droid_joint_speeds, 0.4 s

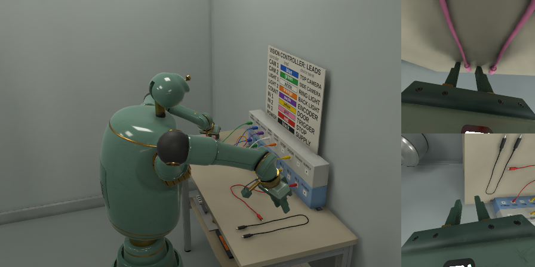R joints 32 132 -29 127 135 -47 10, 409 -429 1017, 41 10 -91, -24 97 0, 31. L joints 86 81 -99 100 52 -71 116, 513 596 816, 44 55 -71, -78 62 -1, 35. Torso joints 237. Base. Camera -135 -1414 1766, 25 88 -40, 96 -28 -3

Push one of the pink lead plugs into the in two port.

[0.00, 0.00, 0.01, 0.00, 0.00, 0.00, 0.00, 0.72, -0.01, -0.01, -0.01, -0.02, -0.02, 0.01, 0.01, 0.68, 0.000, 0.000, 0.000, 0.000]
